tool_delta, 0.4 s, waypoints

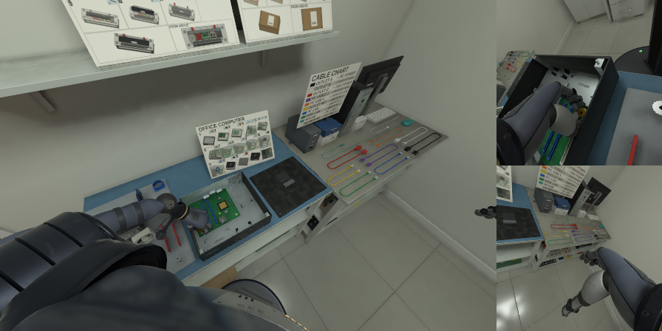R 513 353 106, 0 100 0, 37 0 93, 96, tips 15 -12 123, 21 106 124, 4 106 125, -13 107 122, -28 104 102. L -211 744 260, -9 100 2, -99 -9 11, 21, tips 15 -29 124, 24 -65 125, 6 -65 125, -10 -41 59, -22 -40 53. Base. Camera 787, 0 76 65, 100 0 0

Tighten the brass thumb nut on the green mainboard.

R500501500 L500499499493512407502t500502500i500500500m500500500r500502503l501500504
